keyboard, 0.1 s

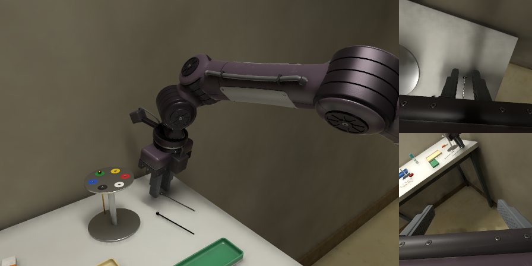R 525 348 854, -86 40 -32, -19 32 93, 110. L -86 443 679, -20 97 16, 62 0 79, 24. Camera 460, 0 42 91, 100 0 0

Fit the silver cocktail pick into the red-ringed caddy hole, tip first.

L> f1
